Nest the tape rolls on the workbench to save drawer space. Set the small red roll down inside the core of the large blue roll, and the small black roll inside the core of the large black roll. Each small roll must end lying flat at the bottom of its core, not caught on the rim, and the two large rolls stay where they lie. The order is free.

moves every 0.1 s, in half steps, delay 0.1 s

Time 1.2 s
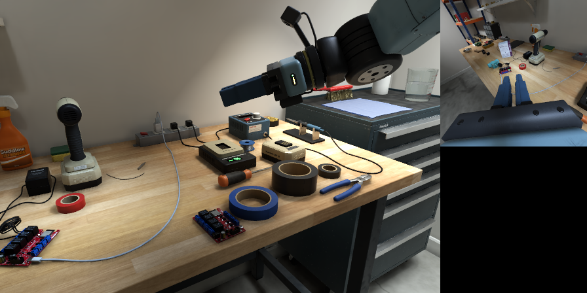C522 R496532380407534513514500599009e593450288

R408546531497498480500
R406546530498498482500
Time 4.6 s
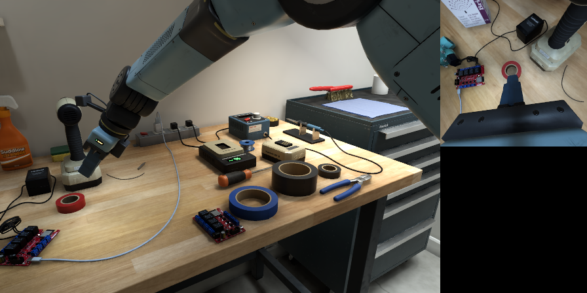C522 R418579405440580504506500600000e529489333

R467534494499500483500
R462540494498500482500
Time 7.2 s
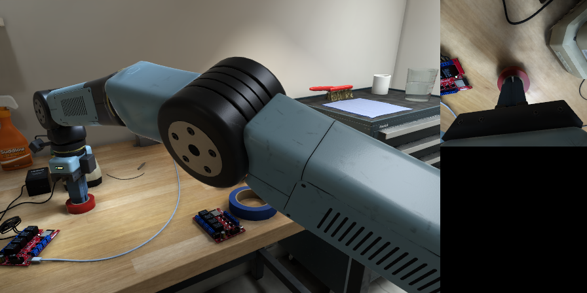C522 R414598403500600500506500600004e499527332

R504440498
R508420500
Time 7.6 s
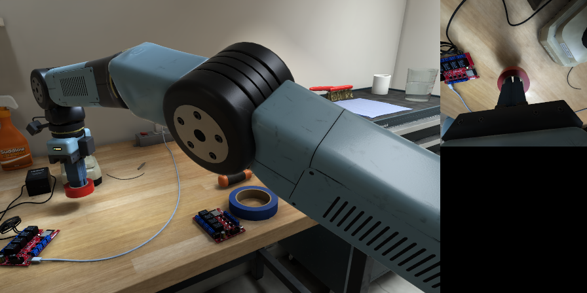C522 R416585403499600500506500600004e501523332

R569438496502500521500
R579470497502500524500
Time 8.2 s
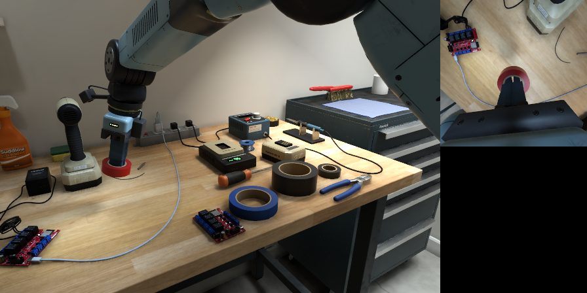C522 R441574402471596502506500600004e524486321

R612492495501500517500
R613496496
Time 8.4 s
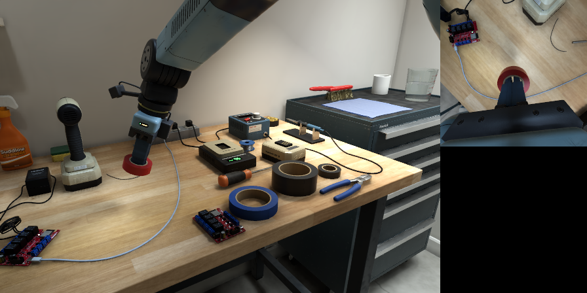C522 R453573402462593503507500600004e535477320

R614502495500500494500
R617506495499500483500
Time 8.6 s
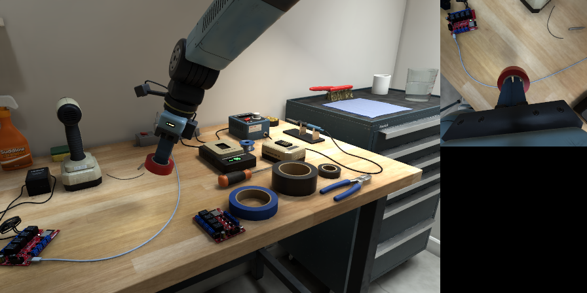C522 R465573402462592503507500600004e544471319

R620510495498500473500
R622512496496502466500
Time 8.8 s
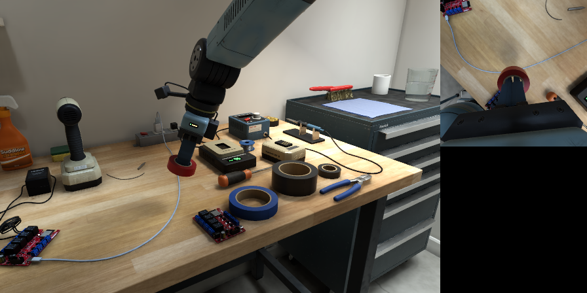C522 R478574401468595503507500600004e549468317

R622514496496502463500
R619518496497500465500
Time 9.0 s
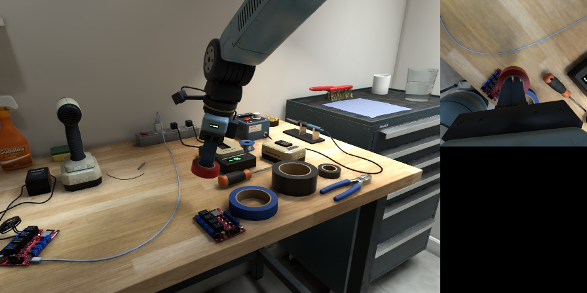C522 R491575401480598502508500600004e551466315

R606528498498500470500
R582542497498500479500
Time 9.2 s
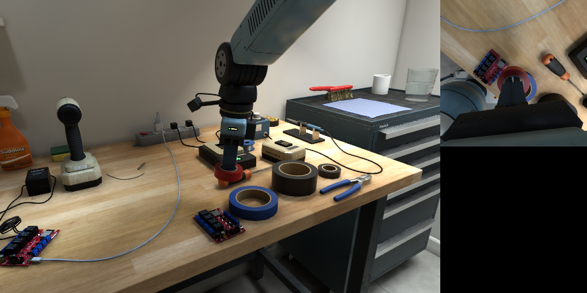C522 R504578401491600501507500600004e552465314

R554544498500500486500
R528532499500500492500
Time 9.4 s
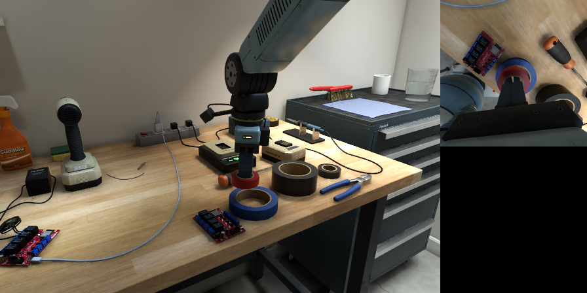C522 R511583400498600500507500600004e552465314

R510518498
R503510500
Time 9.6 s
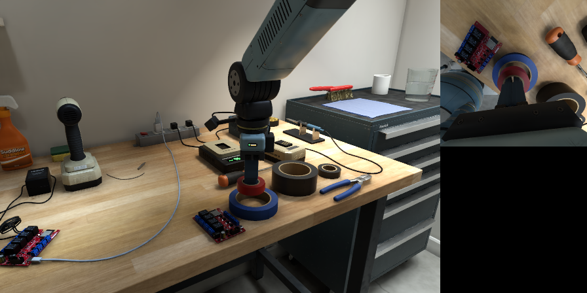C522 R513586400500600500507500600004e551466315

R500504500
hold
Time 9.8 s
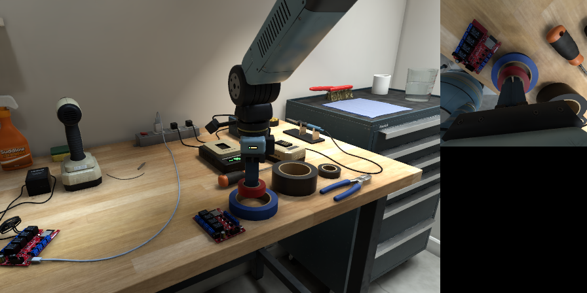C522 R514587400500600500507500600004e551466315

hold
hold
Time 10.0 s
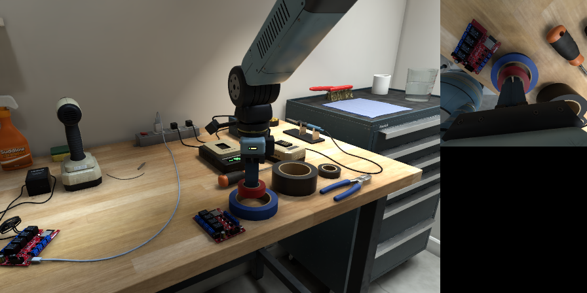C522 R514588400500600500507500600004e550467316

R503502500
R506510500
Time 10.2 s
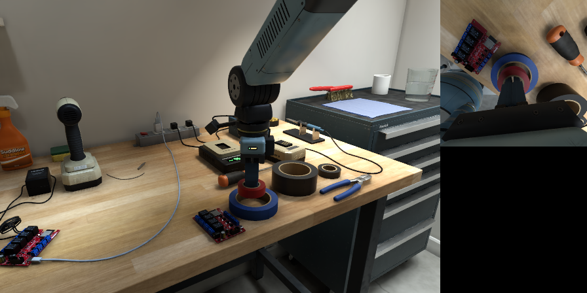C522 R514588400500600500507500600004e550467316

R506524500
R504534498
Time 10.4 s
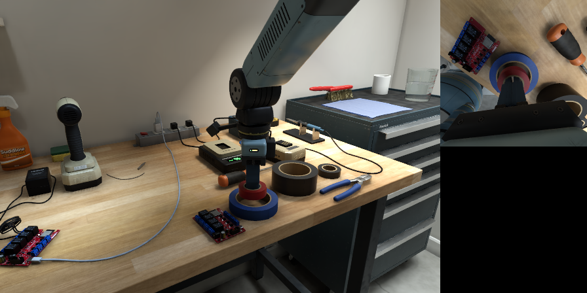C522 R514589401500600500507500600004e550467316

R503534500
R500528500
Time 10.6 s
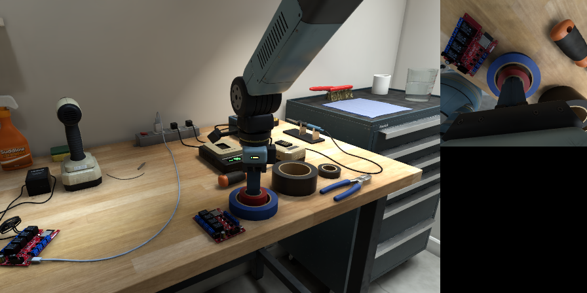C522 R515594401500600500507500600004e549468318

R499520499
R500512500500500500495
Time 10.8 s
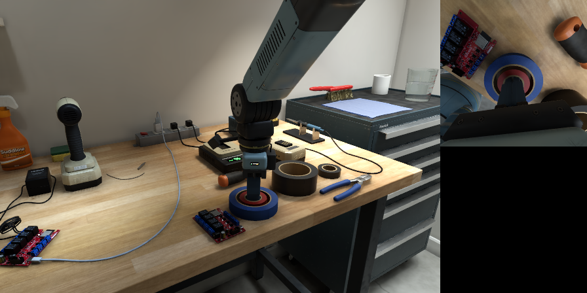C522 R515597401500600500507500600004e548469319

R501504499
R501502499
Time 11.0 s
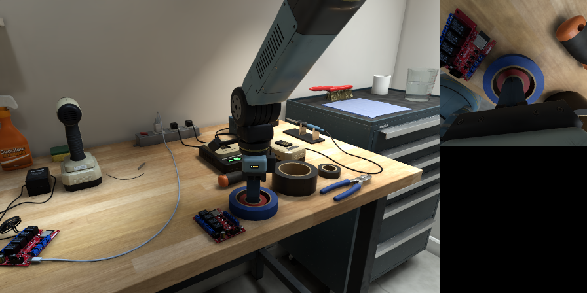C522 R515598401500600500507500600000e547470320

hold
hold
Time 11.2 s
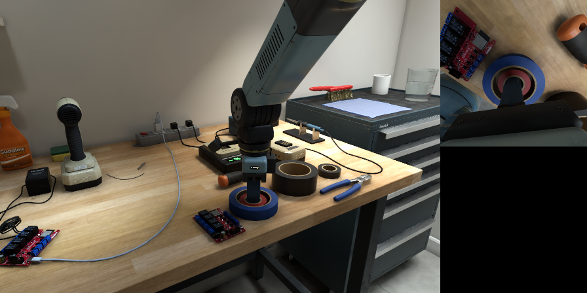C522 R515598401500600500507500600000e547470320

hold
hold
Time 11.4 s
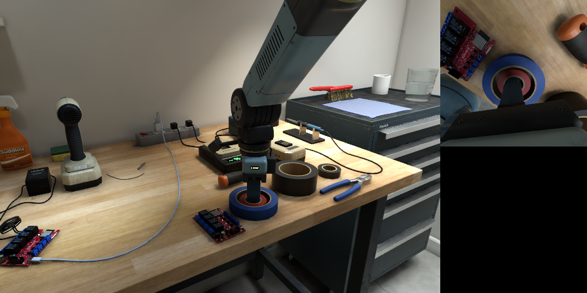C522 R515598401500600500507500600000e547470320

hold
R500492500
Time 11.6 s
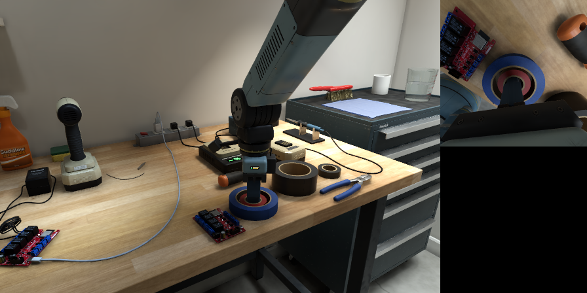C522 R515598401500600500507500600000e547470320

R500484500
R499472499
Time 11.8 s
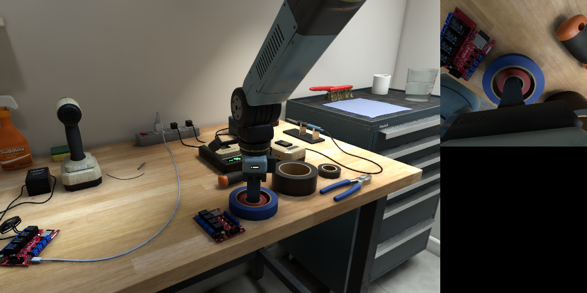C522 R515598401500600500507500600000e547470320

R500462500501502501500e509488481
R510442507503506506500e522480477
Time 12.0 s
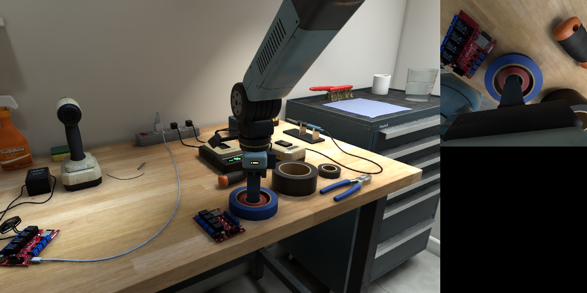C522 R515595401500600500508500600000e548469319

R523428513505510510500
R549426527506518517500
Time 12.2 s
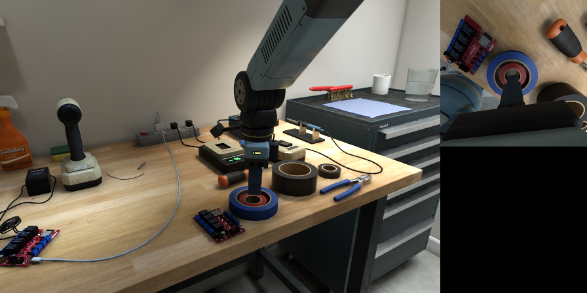C522 R516588402498600501510499599000e550467316

R568440539508524521500
R585462550509526522500
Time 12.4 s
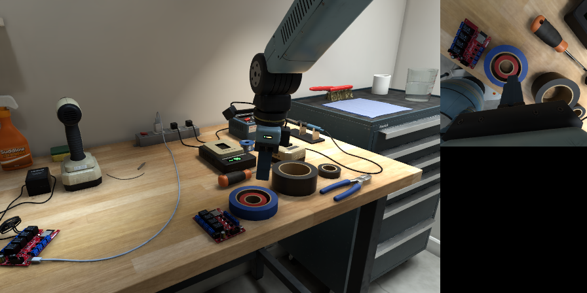C522 R522581405491599504518497598000e556464314

R591482552511526524500
R595490556511528527500
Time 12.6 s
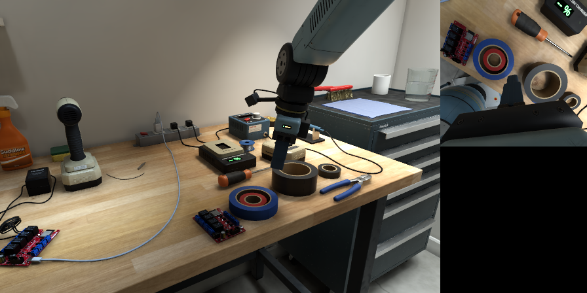C522 R531578411483598509528496596000e563461314

R595492556509526525500
R597494558511526524500
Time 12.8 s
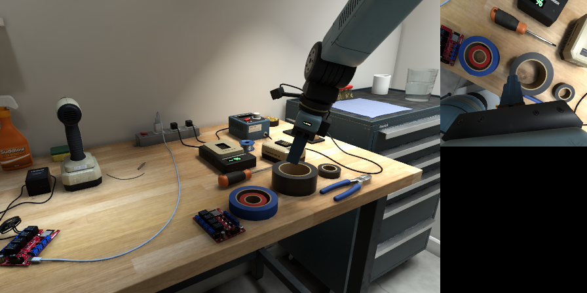C522 R542577417475596515538496592000e569460316

R597496558511526524500
R597500555511526524500
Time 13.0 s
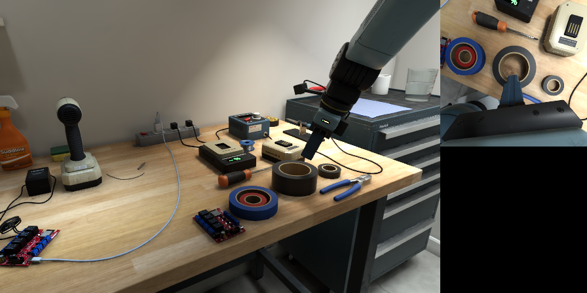C522 R552577423468592521547496588000e575460318

R592506554509526522500
R582512547508522518500
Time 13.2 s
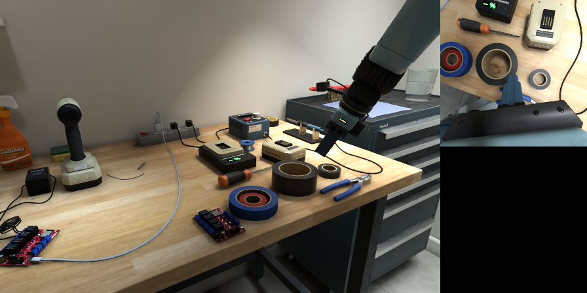C522 R562577429463589527555498583000e580460322

R566516537506516514500
R543514524505510510500
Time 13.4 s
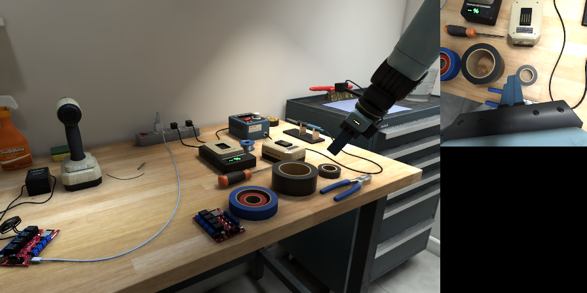C522 R571579434459585532562499579000e584461326

R526506513503506506500
R509502505
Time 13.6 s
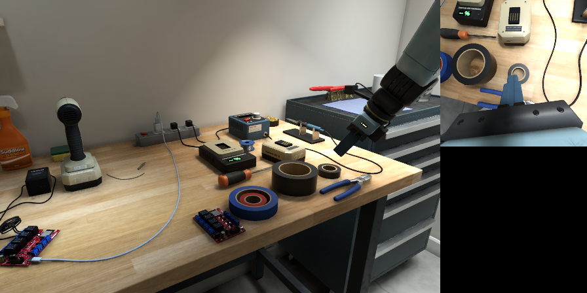C522 R575581436458584535564500577000e586462329

R501502501
R499500499
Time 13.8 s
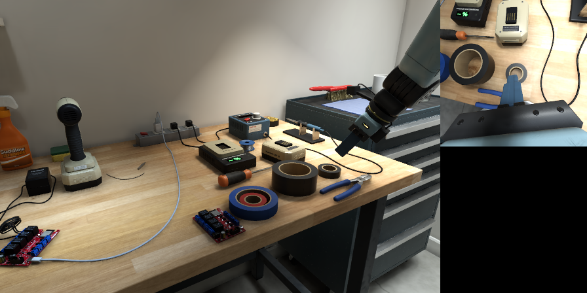C522 R575581437457583535564500576000e587463330

hold
hold
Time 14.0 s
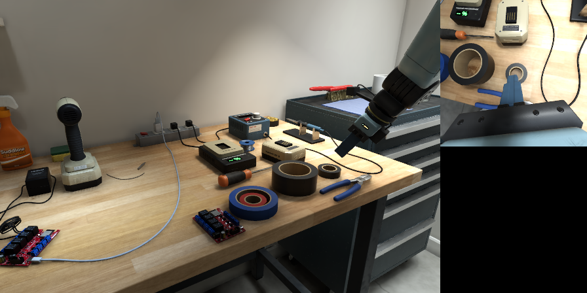C522 R575581437457583535564500576000e587463330

hold
R496504502499500499500
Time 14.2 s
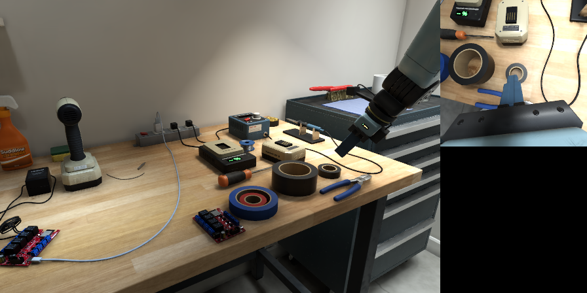C522 R575581437458583535564500576000e587463330

R493512507497500494500
R486526515494500492500
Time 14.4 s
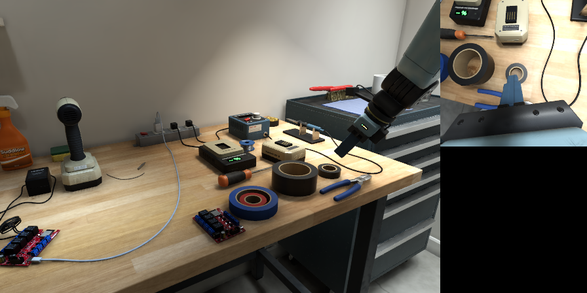C522 R575582437458584535565500576000e586463331

R482534519491500489500
R484538520491500489500e460528537
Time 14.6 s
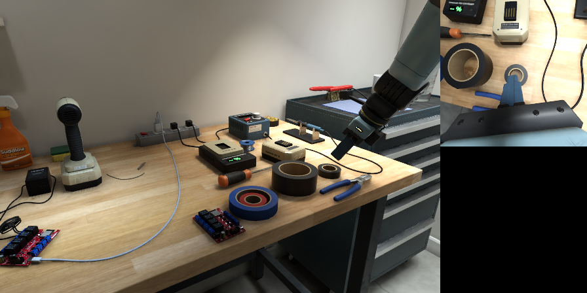C522 R573586439461586533564500576000e584465333

R485532516491500489500
R490528510491500489500
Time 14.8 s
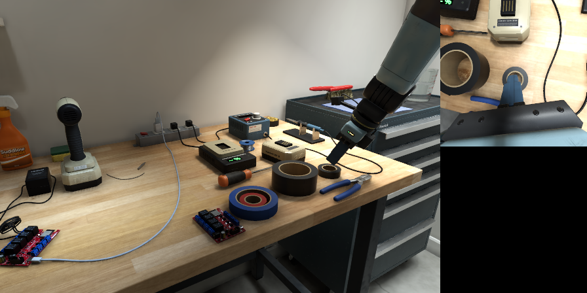C522 R572590441465589530564500576000e580468337

R496522504491500489500
R503512497491500489500
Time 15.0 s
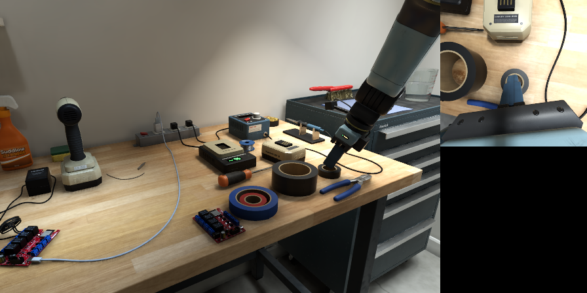C522 R571593442468591526564500577000e576470340

R510504490491500489500
R510502490488500483500
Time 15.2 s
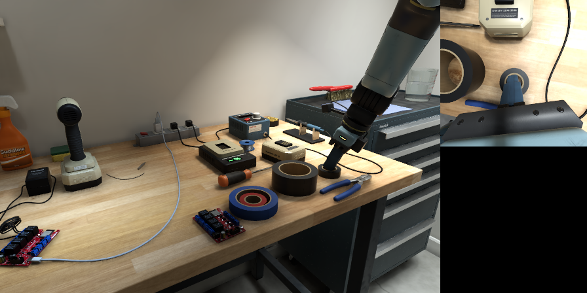C522 R571594442472593523564500577000e574472341

R508502491482500478500
R501506496478500474500
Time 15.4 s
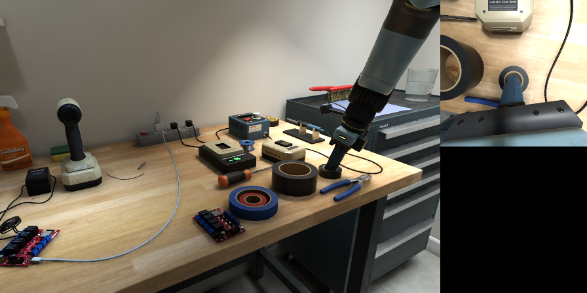C522 R572595441478596519564500577000e571472341

R503508497476500472500
R501512499478500474500
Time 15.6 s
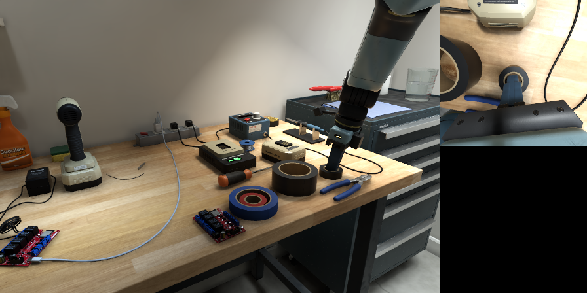C522 R573596441488599510564500577000e565475343

R501512499484500479510
R500508500491500489508
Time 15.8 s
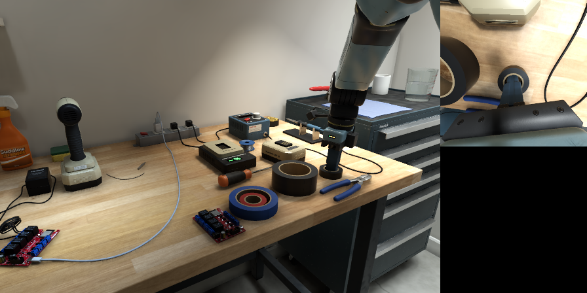C522 R573597441497600503564500577000e559479345

R499502499
hold
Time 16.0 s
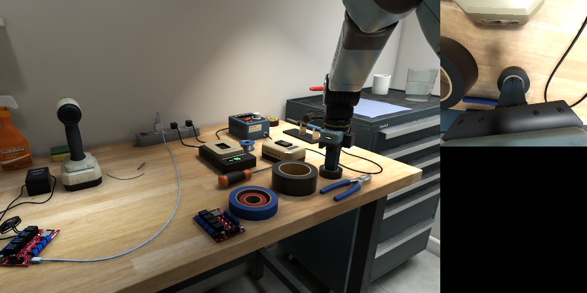C522 R573598441500600500564500577003e556482347

hold
hold
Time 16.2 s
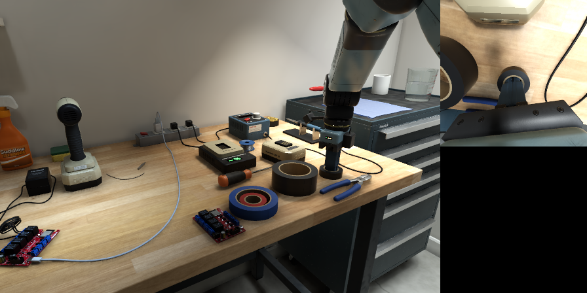C522 R573598441500600500564500577004e556482347

hold
hold
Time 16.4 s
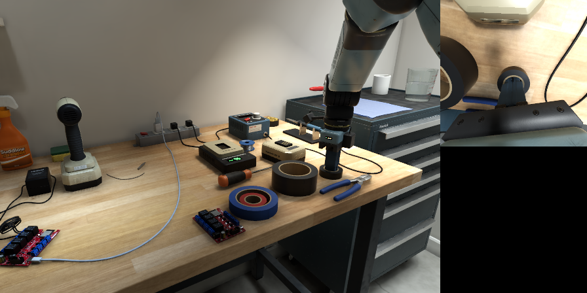C522 R573598441500600500564500577004e556482347

R500490500
R499476499
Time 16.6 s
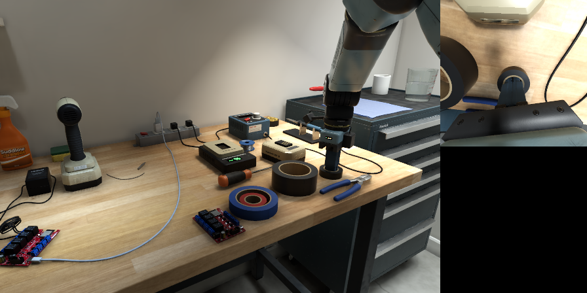C522 R573598441500600500564500577004e556482347

R497452497
R496432496
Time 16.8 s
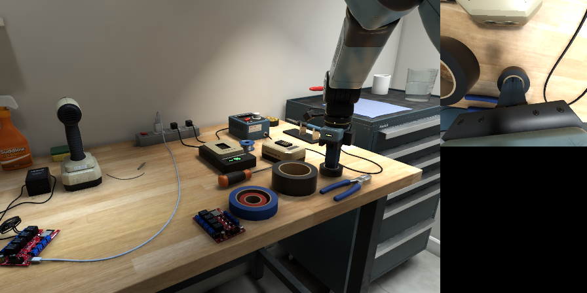C522 R573595441500600500564500577004e556481346

R486420492
R470422483
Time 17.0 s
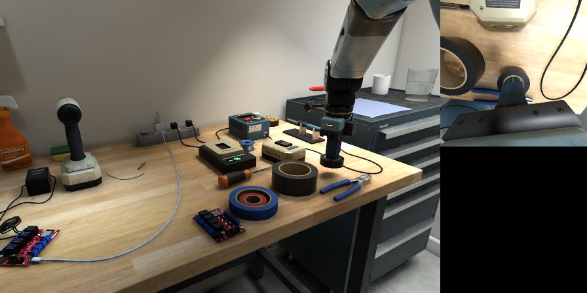C522 R572587440500600500564500577004e557479343

R445442471
R425468460
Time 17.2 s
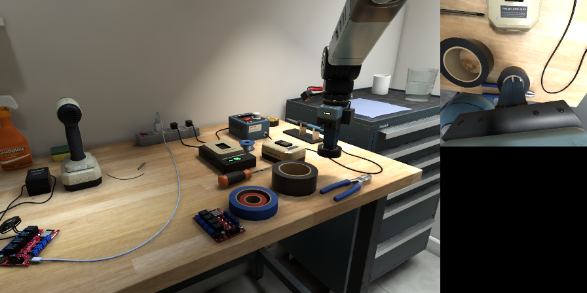C522 R568580438500600500564500576004e557475338

R414490455
R416500455
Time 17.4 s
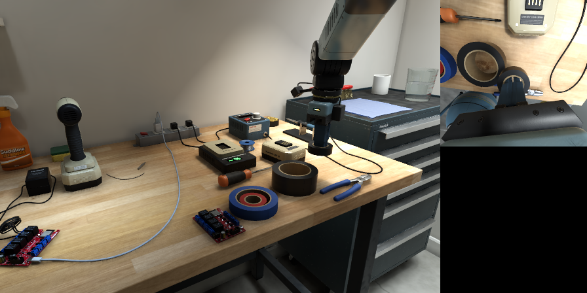C522 R559578434500600500564500577004e555473333

R425508463
R441514469
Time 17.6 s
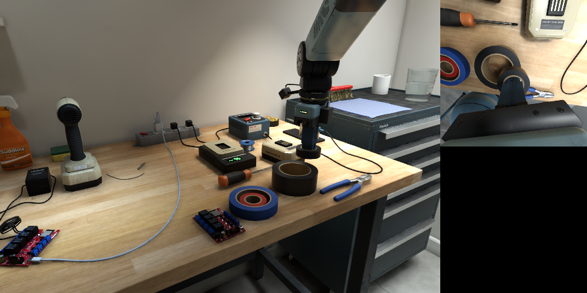C522 R551578429500600501564500577004e553472329

R464514480
R481510488
